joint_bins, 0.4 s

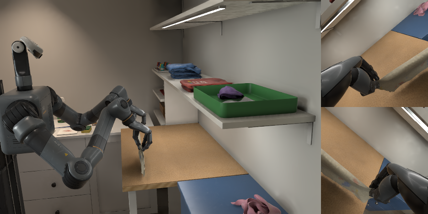R joints 37 28 -41 119 19 -104 59, 541 -55 988, -4 0 -100, 100 -3 -4, 0, tips 16 34 123, 24 49 124, 6 52 124, -13 48 121. L joints 24 42 -20 126 31 -96 41, 551 202 1000, -3 1 -100, -100 3 3, 0, tips 17 -38 122, 24 -53 124, 6 -48 125, -13 -48 120. Torso joints 658. Base. Camera 420 -1340 1463, 16 96 -22, 98 -17 -4

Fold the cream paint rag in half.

121 125 130 144 134 110 131 0 128 128 128 128 128 128 128 128 128 128 128 128 121 128 135 143 141 108 132 0 129 128 128 128 128 128 128 128 128 128 128 128 128 128 128 128
